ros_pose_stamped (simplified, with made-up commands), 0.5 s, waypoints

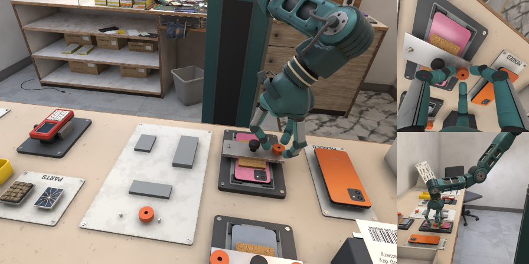R 424 270 859, -2 9 -100, -25 96 9, 34, tips 0 -25 153, 22 13 152, -22 13 152. Base. Camera 891 276 1208, -74 -31 -60, -41 91 3
pose: {position: {x: 0.4237, y: 0.2700, z: 0.8588}, orientation: {x: 0.125, y: -0.991, z: -0.046, w: 0.007}}
gripper: {position: 0.0340}
thumb: {thumb_x: 0.0000, thumb_y: -0.0254, thumb_z: 0.1526}
index: {index_x: 0.0219, index_y: 0.0126, index_z: 0.1525}
middle: {middle_x: -0.0218, middle_y: 0.0126, middle_z: 0.1519}
base: {forward: 0.0000, left: 0.0000, turn_left: 0.000}

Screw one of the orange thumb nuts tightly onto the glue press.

pose: {position: {x: 0.4236, y: 0.2689, z: 0.8585}, orientation: {x: 0.288, y: -0.957, z: -0.040, w: 0.014}}
gripper: {position: 0.0350}
index: {index_x: 0.0215, index_y: 0.0131, index_z: 0.1526}
middle: {middle_x: -0.0220, middle_y: 0.0124, middle_z: 0.1519}
base: {forward: -0.0002, left: 0.0000, turn_left: 0.000}
